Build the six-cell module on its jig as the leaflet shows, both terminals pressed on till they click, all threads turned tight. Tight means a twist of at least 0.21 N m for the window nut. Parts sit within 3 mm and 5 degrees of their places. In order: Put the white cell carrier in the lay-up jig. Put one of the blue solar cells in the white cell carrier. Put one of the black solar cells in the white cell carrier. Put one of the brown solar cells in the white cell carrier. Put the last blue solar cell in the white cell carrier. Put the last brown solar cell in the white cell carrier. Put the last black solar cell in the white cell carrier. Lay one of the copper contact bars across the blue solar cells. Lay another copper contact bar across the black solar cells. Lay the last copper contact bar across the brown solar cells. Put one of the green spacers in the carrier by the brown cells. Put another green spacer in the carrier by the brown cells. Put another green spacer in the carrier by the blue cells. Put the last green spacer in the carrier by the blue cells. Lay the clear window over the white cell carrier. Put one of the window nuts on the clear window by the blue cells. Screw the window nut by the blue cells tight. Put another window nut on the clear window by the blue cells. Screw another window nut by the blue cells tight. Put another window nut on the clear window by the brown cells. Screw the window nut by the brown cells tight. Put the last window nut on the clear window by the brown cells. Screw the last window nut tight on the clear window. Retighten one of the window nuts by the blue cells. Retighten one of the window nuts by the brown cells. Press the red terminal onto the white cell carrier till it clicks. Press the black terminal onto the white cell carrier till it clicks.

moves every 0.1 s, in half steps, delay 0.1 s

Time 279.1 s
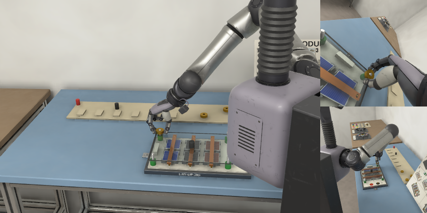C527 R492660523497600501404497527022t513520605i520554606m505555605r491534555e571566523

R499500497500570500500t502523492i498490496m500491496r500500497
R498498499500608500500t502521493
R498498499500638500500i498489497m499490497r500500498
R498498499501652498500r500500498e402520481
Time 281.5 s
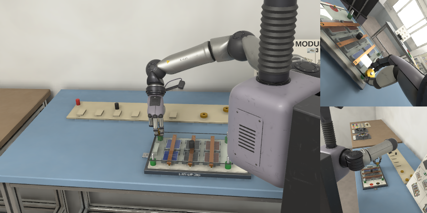C527 R493661523500600498469498405019t514523604i521554605m504555605r491536547e563592529

R499498497498614503500
hold
hold
hold
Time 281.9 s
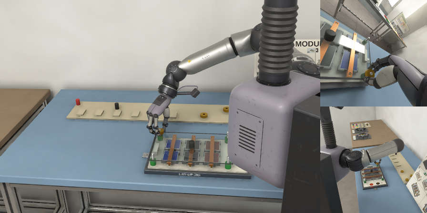C527 R493661523498600497427496431019t514523604i521554605m504554605r491536547e575588531

Rt501520493
hold
Rt500515495i498491497m500493497
R498498499500492500500t500505499i499497499m500497499
R498498499500482500500t500499500i500501500m500501500
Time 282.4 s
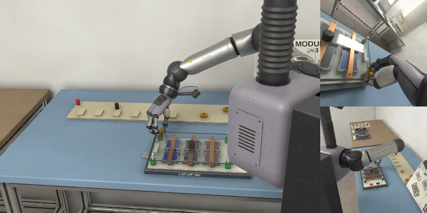C527 R493660523497600497427496431020t514522604i520554605m504555605r491536547e575588531

R498498499500460500500t500498500i500502500m500502500
R498500499500434500500t500497500i500503500m500503500
R498500499502402501500t500496500i500504500m500504500
R499500497500374500500t499496500i500506500m500504500r500499503
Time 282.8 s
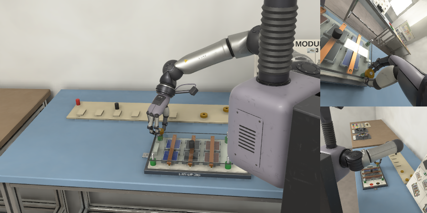C527 R493661523498600497458497409029t514518605i521559605m504559605r491536547e569592530

R498498496500358500500t499498500i500504500r500499504
R499498494500350500500t499500500i499502500m501502500r500499504
R499496494500348500500r500499504
R499496494501346498500r500499504
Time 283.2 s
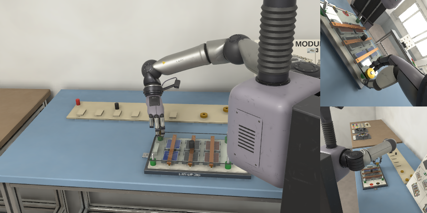C527 R492661523500600497525497403032t513517605i520562606m505561605r491535552e550596524

R499496494501346498500r500499503
R498498496501346498500r500499502
R499498497501346498500e446464455
R501496498501346498500
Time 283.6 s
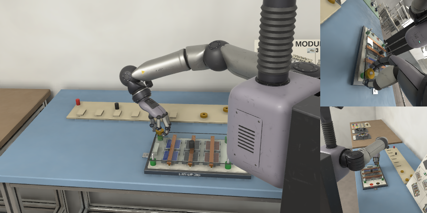C527 R492661523502600498588497453032t513517605i520562605m505561605r491534555e537596516

R501496498503344499500
R501498498503346499500
R501498498503346499500
R501498498501346498500
